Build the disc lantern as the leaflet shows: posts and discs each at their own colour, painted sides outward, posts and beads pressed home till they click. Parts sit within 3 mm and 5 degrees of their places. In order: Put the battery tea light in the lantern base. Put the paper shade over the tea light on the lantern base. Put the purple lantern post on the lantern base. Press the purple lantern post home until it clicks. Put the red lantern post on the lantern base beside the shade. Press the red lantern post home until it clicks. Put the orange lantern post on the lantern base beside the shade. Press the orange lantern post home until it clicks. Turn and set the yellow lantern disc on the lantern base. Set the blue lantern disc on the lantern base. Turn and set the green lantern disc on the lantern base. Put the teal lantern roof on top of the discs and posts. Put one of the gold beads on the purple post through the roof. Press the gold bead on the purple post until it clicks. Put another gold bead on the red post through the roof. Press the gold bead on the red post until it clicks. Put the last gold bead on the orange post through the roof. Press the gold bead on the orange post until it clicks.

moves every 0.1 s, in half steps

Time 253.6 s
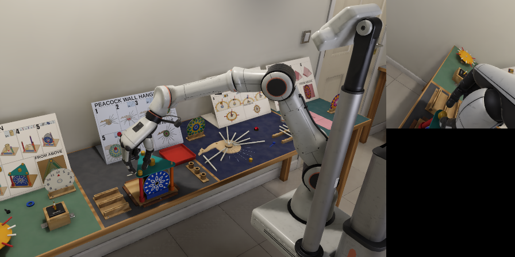C529 R451686510499600499417499445011t521544677i522589678m509562601r486559592l470554583e570592500

R503498499m500500503l500501502
Rm500500503r500499501
Rm500500503r500499501
hold
Rt500505500i500495500
hold
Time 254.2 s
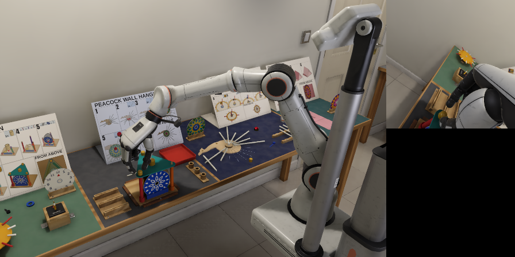C529 R451686510499600499417499445010t521545677i522588678m509562605r486558594l470555585e570592500

Ri500495500
Rt500504500i501494500
Rt500504500
Rt500504500i501494500
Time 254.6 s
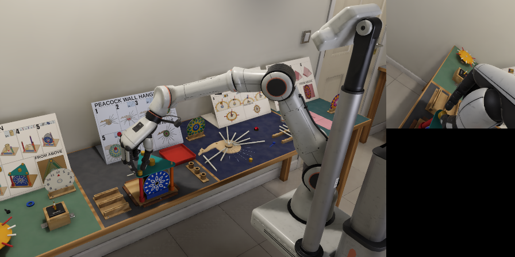C529 R451686510499600499417499445000t521550677i523581678m509562605r486558594l470555585e570592500

Rt500499500i500494500
Ri500494500
Rt500503499i500497499
Rt501509498i501495497m500499498r500500498l501501498
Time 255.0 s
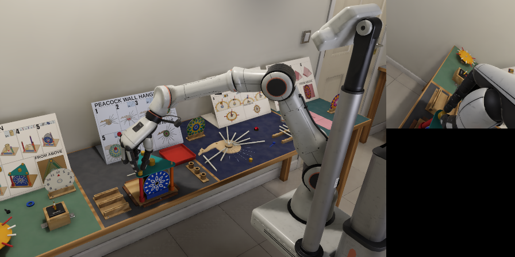C529 R451686510499600499417499445000t521549677i523575679m509562605r486558594l470555585e570592500

Rt501510498i501495497m500499497r500500497l501501497
Rm500500496r500500496
Rt500506499i500496499m500500496l500500498
Rt500506498i501495499m500500497r500501497l500500498
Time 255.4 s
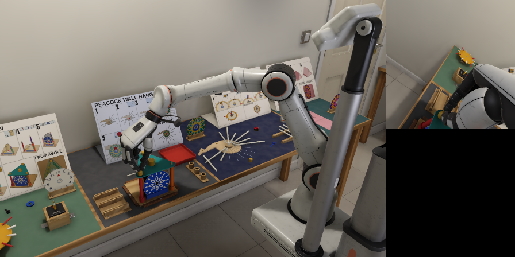C529 R451686510499600499417499445000t522555676i524573677m509562601r486558590l470556581e570592500

Rt500499501i500503502m500500505r500500504l500499503
R503504499t500503501i500500501
R503510499
R502516501t500503500i500499500m500500501
